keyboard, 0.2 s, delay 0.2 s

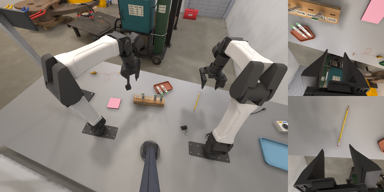R 395 513 420, 2 100 -4, -100 2 9, 75. L -70 466 445, 8 93 36, -99 2 15, 48. Camera 634, 0 82 57, 100 0 0

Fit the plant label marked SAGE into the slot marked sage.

L> d32 f4 s24 i6 q1 l1 x9
